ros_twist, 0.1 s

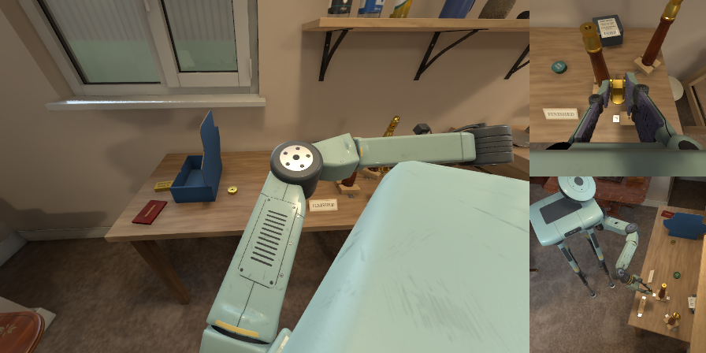R 234 -705 956, 54 -55 -63, -71 -70 0, 22. Base. Camera 213 -65 1272, 53 -60 -61, -75 -66 0

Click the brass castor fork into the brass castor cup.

twist: {linear: {x: 0.113, y: 0.020, z: 0.204}, angular: {x: 0.02, y: 0.02, z: -0.01}}
gripper: {position: 0.000}
cmd_vel: {linear: {x: 0.000, y: 0.000}, angular: {z: 0.00}}
